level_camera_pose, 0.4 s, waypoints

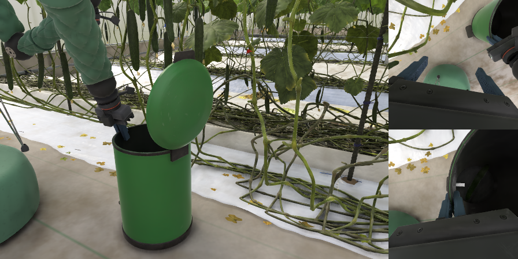R -238 374 895, 17 94 30, 89 -2 -45, 6. L -351 143 1038, 0 100 0, 25 0 -97, 110. Camera 698, 0 37 93, 100 1 0
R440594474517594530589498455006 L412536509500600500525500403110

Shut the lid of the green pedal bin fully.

R440590474517594530588499453000 L412536510500600500525500403110
